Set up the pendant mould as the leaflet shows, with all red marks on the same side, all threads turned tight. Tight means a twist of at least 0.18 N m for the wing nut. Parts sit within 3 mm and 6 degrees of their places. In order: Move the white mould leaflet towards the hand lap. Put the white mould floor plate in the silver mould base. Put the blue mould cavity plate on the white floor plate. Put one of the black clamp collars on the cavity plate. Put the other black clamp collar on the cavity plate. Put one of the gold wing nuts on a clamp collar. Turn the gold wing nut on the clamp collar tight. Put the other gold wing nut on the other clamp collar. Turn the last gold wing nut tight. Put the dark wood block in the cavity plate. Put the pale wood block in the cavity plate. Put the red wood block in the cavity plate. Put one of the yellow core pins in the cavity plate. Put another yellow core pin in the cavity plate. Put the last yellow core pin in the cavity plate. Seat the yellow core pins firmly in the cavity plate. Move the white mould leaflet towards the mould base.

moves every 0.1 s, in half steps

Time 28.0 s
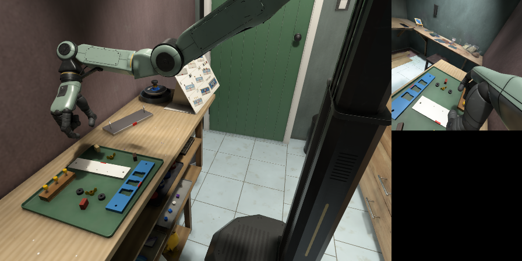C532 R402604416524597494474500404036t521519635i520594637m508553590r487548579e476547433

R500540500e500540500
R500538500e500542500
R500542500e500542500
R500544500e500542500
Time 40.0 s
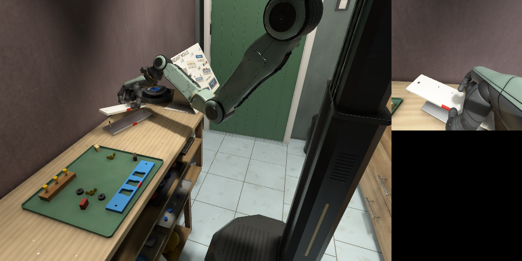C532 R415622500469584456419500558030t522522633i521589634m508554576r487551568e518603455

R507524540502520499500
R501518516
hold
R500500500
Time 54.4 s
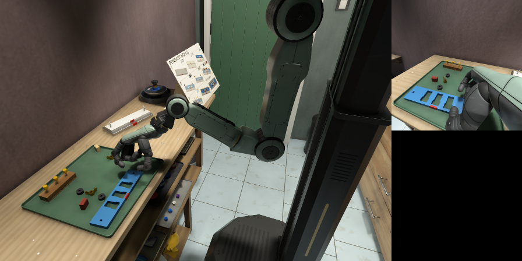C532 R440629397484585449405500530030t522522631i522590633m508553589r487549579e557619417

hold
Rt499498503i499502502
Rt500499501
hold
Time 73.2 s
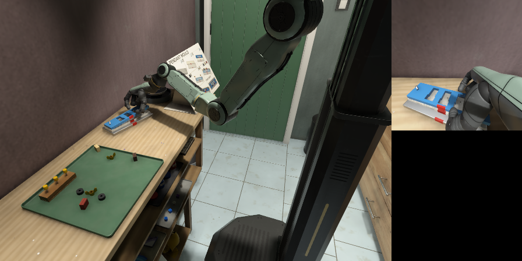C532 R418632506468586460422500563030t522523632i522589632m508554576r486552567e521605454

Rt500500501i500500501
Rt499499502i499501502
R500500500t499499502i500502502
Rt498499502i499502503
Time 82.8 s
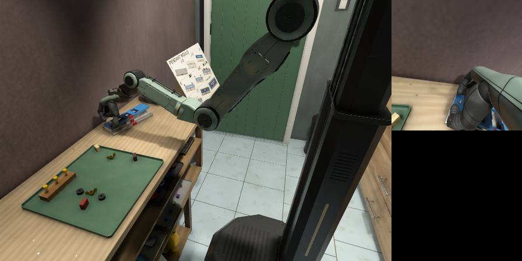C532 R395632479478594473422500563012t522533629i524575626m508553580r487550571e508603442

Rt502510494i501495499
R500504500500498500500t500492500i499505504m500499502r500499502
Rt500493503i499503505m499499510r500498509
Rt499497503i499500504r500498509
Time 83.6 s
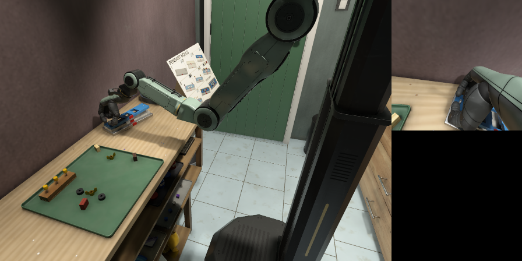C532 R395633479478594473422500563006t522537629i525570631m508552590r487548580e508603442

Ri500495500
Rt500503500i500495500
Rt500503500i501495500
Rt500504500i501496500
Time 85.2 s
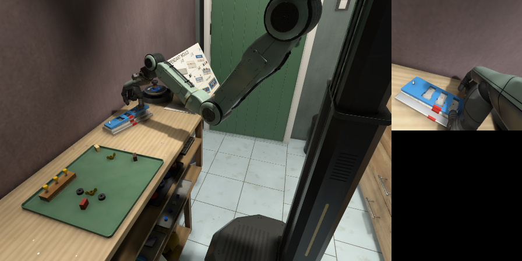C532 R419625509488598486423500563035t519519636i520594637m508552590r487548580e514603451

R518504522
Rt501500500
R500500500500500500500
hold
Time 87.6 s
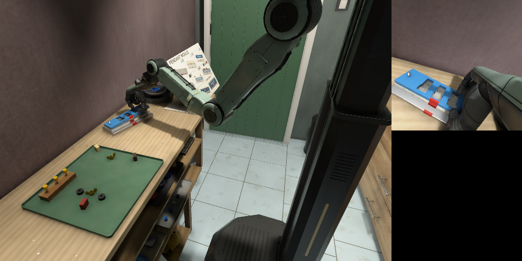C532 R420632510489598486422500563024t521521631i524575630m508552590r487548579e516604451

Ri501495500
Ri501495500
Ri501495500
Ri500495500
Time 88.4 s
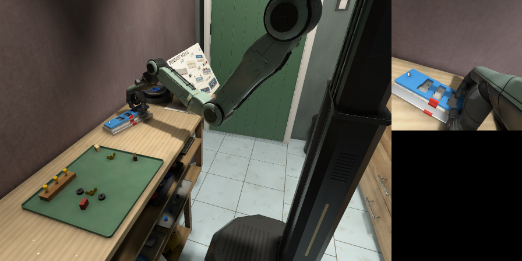C532 R420632510489598486422500563018t521522630i525565630m508552590r487548579e516604451

Rt500501500i500499500m500501500r500500501
Rt500506499i501495498m500500499r500500499
Rt500510498i501492496m500500496r500500497
Rt501515496i502489493
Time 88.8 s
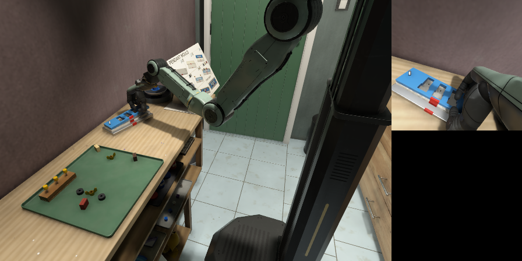C532 R421632510489598486422501563010t522526632i526557627m508552586r487548577e516604451

Rm500500496r500500496
Rt502518490i502491496m500500496r500500497
Rt501516491i501494499m500500496r500500497
Rt501515492m500500496r500501497
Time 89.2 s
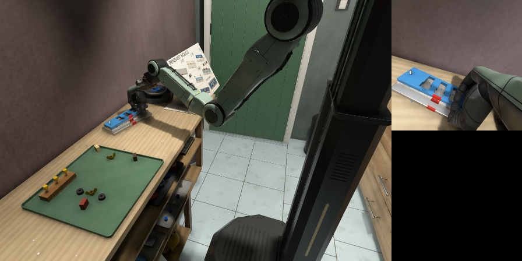C532 R421632510489598486422500563000t523535631i527551624m508552581r487548573e517604451

Rt501514491m500500496r500501497
Rt501515491r500501497
Rm500501497r500501497
Ri501495497
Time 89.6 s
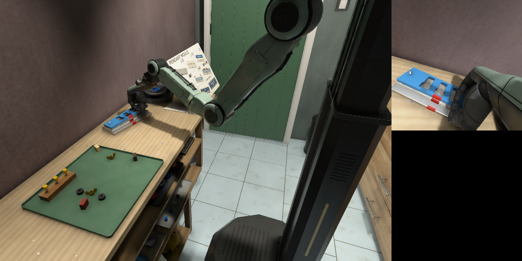C532 R421632510489598486422500563000t523536631i527551625m508553577r487550569e517604451

Rt501515491m500501498r500501498
Rm500501499r500502499
R493500504
hold
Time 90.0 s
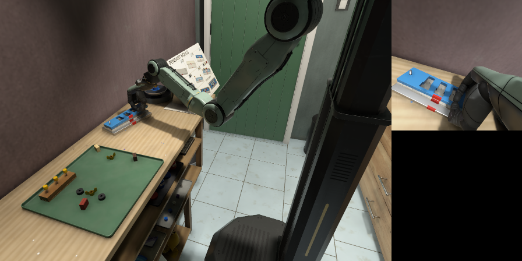C532 R421632510489598486422500563000t523536631i527551625m508554576r487552568e517604451

R491500505
R491500505
hold
R491500505
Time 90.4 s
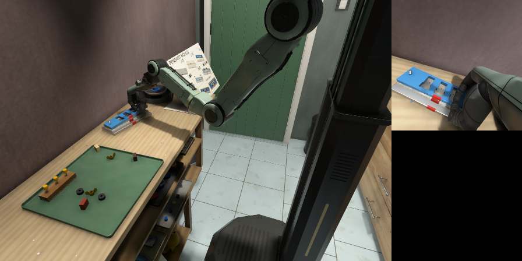C532 R421632510489598486422500563000t523536631i527551625m508554576r487552568e517604451

hold
R493498504
R495498504
R494500502
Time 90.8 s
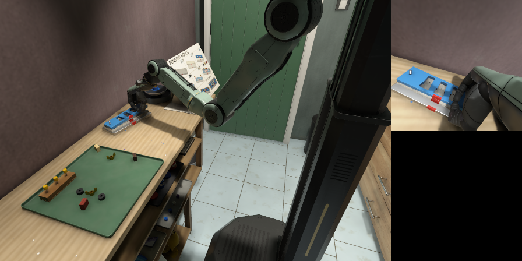C532 R421632510489598486422500563000t523536631i527551625m508554576r487552568e517604451

R496500501
hold
R493500504i501495496
hold
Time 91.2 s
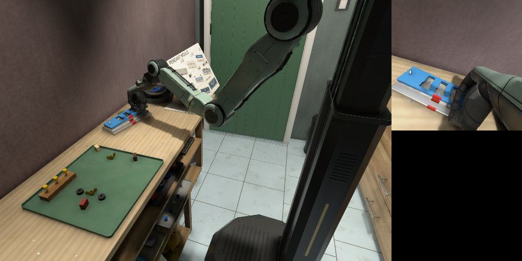C532 R421632510489598486422500563000t523536631i527552625m508554576r487552568e517604451

R491500505
hold
Ri501495497
hold
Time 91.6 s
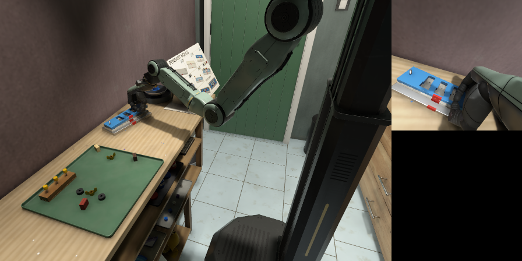C532 R421632510489598486422500563000t523536631i527552625m508554576r487552568e517604451

hold
hold
hold
hold
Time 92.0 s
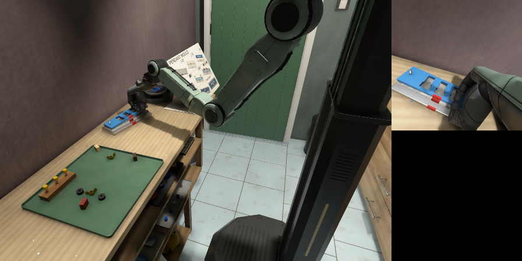C532 R421632510489598486422500563000t523536631i527552625m508554576r487552568e517604451

hold
Rt501514492i501497498m500500501r500499501
R493498504t500509494i499507502m500500502r500498505
R493496504t499504498i497518505m500499507r500499506
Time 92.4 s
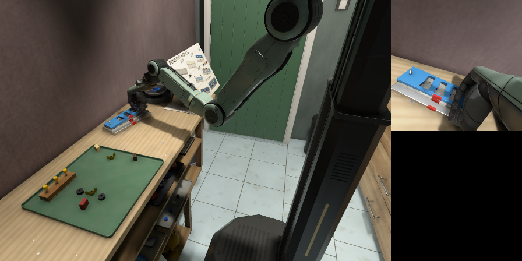C532 R421632510489598486422500563000t523537630i527555626m508554577r487550571e517604451

R491494505t499510498i497513506m499498512r500497509
R491492505t499508498i498510504r500498508
R495492504t500506496i499507501
Rt501504496i499509499m500501503
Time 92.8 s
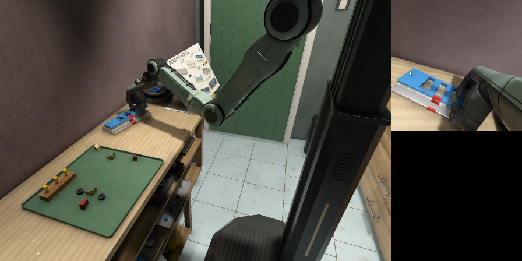C532 R421631510489598486422500563007t522535632i524571631m508552588r487548580e516604451

Rt501504496
Rt501504495
R495496504t501505494
R495492504t500505494
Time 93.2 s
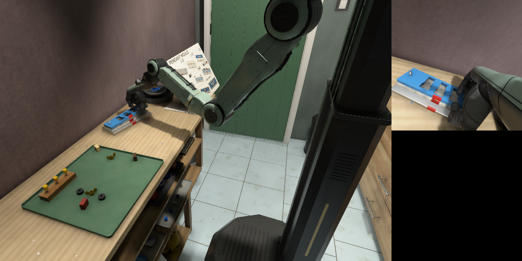C532 R421631510489598486422500563011t523535630i524576630m508553590r487548580e516604451

R489474499t500501496i500504500
R484462489501500497500t500493500i499507500
R467472464503498497500t500488502i499510500
R447488442505496496500t499487504i498511501
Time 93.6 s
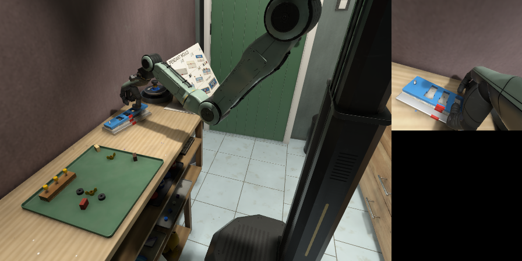C532 R415625505490599488422500562021t522529627i523585630m508553590r487548580e513602451

R435498431507496496500t498488508i498511507
R433500430507494496500t497490510i498507509
R442500439505496496500i498504507
R455498454505496496500t497498504i499502504
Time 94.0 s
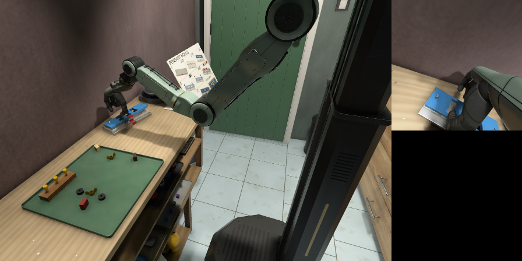C532 R402625491494600492420500560038t519517638i520595639m508553590r487548580e505600445

R477500474t498499502
Ri500501501
R500500500t502499501
hold
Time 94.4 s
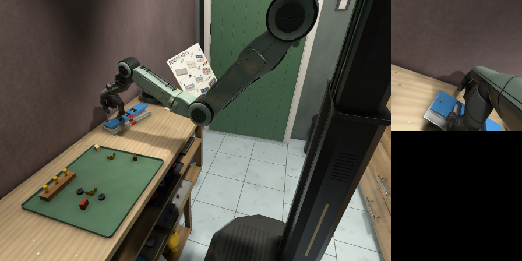C532 R400625489495600493419500559039t519516640i520596641m508553590r487548580e503599444

hold
hold
hold
R492510484
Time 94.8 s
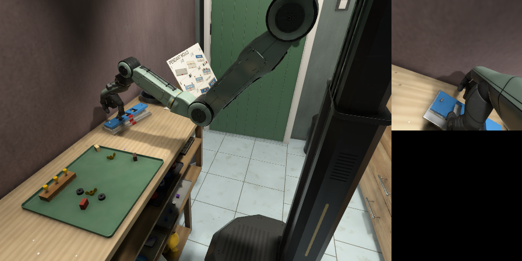C532 R400625488495600493419500559039t520516640i520596641m508553590r487548580e503599444

R482522466502500499500
R482532464
R484538471501500497500
R492542484
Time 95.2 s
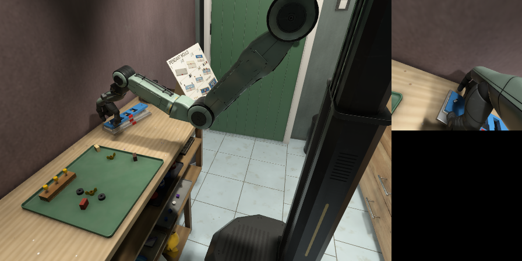C532 R396633481496600494419501559039t520516640i520596641m508553590r487548580e502599440

R498538494
R500522500501500502500
R500506500
hold
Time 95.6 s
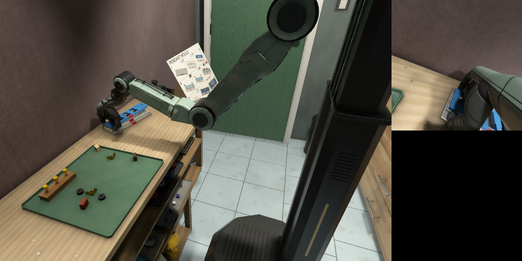C532 R396637481496600494419500559039t520516640i520596641m508553590r487548580e503600439

hold
Rt501504494i501497495
Rt501505491i501495492
Rt501505492i501496492
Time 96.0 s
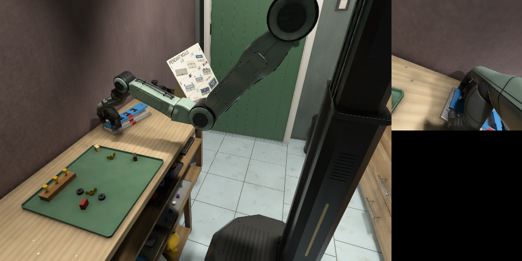C532 R396637481496600494419500559034t521520633i521592634m508553590r487548580e503600439

R500500500t499498503i501496495
Rt500504501i500496501m500500499r500500499
Rt501514498i501489500m500500496r500500497
Rt502524493i502482497r500500496
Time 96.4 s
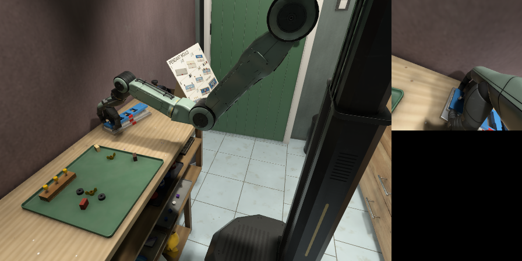C532 R396637481496600494419500559032t521521634i521590634m508553587r487548578e503600439

Rt502525493i503480494m500500496r500500496
Rt502523493i503479493m500500496r500500496
Rm500500496r500500497
Rm500500496r500500497
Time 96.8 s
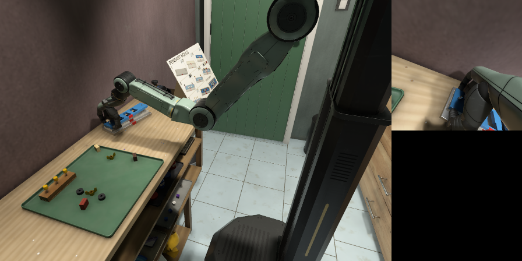C532 R396637481496600494419500559031t521522633i521590634m508553582r487548573e503601439

Ri503480493m500500496r500501497
hold
R498498501m500500497r500501497
R498496501m500500497
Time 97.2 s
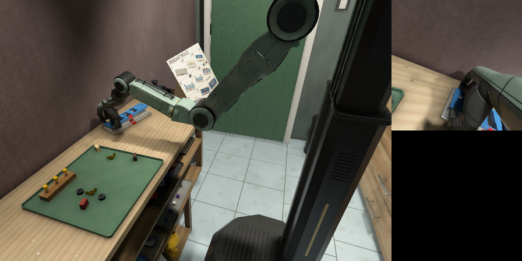C532 R396637481496600494419500559031t521522633i521590634m508553578r487549570e503601439

R498492501
R498490501m500501498r500502498
R498488501
R498484501
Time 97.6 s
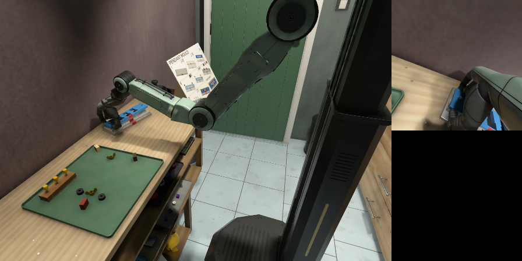C532 R396636481496600494419500559032t521521633i521590634m508554576r487551567e503601439

hold
hold
hold
R500500500
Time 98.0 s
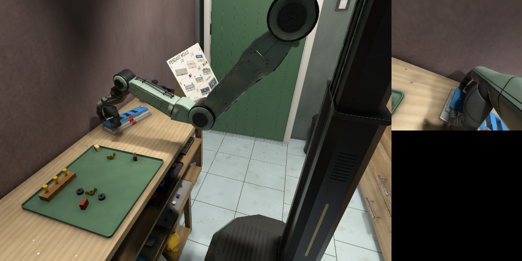C532 R396635481496600494419500559031t521521633i521590634m508554576r487551567e503600439

hold
hold
R498504501
R498506501
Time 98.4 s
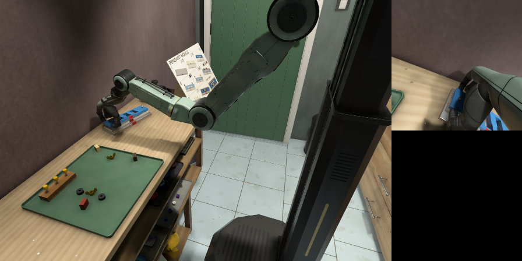C532 R396635481496600494419500559031t521521633i521590634m508554576r487551567e503600439

R500508500
R500510500
R498510501
R498508501
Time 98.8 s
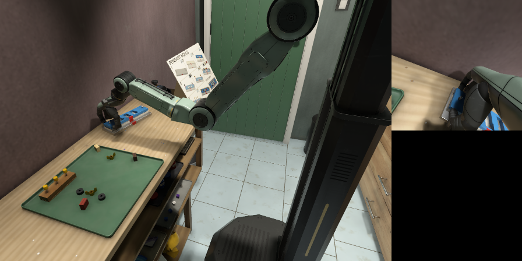C532 R396637481496600494419500559032t521521633i521590634m508554576r487551567e503601439

R500506500
hold
R498504501
hold
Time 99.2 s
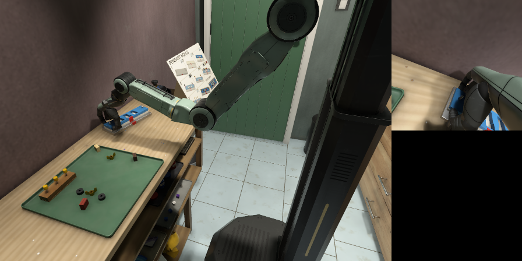C532 R396638481496600494419500559031t521521633i521590634m508554576r487551567e504601439

hold
hold
hold
R501498502t502517496i502485496
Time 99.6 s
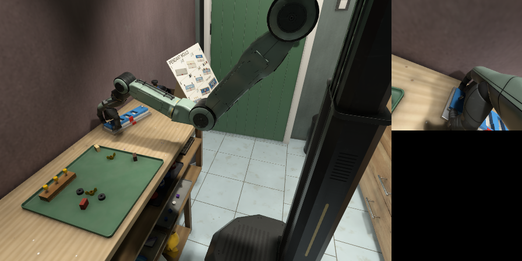C532 R396638481495600494419500559032t521521633i521590634m508554576r487551567e504601439

Rt501506499i501495499
R498496501t500500501i500500501
R498492501t499500502i500500502
R500494500t499500502i499500503
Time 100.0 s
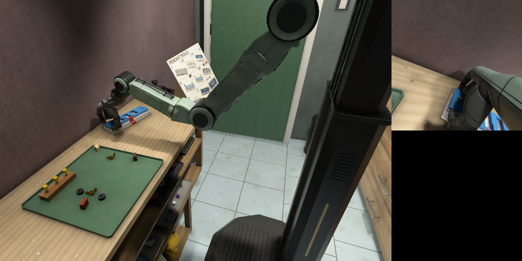C532 R396637481496600494419500559035t520519635i521591636m508554576r487551567e503600439

Ri500500503
Rt497499504i499502504
Rt497499505i499502504
Rt498499504
